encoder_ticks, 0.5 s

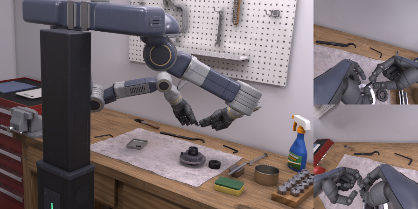R joints 51 64 -96 61 126 -62 1, 507 -145 168, -50 73 -46, 86 35 -38, 1, tips 15 37 124, 24 52 126, 6 54 125, -10 42 58, -22 41 53. L joints 2 34 -56 85 15 -69 102, 495 -124 156, -1 -71 -70, -83 -38 40, 8, tips 17 -30 106, 18 -64 108, 7 -43 74, -10 -40 66, -21 -39 60. Torso joints 788. Base. Camera -932 -956 677, 78 57 -26, 60 -80 4
2632,2776,954,2747,3484,1346,2056,1,15,37,124,24,52,126,6,54,125,-10,42,58,-22,41,53,2075,2432,1411,3010,2218,1264,3211,8,17,-30,106,18,-64,108,7,-43,74,-10,-40,66,-21,-39,60,788,0,0,2048

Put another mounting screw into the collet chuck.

2629,2787,970,2720,3492,1318,2047,0,16,42,122,23,49,125,6,51,124,-11,42,58,-21,41,52,2118,2427,1422,3068,2237,1217,3174,9,17,-30,106,18,-63,108,7,-43,74,-10,-40,66,-21,-39,60,788,0,0,2048
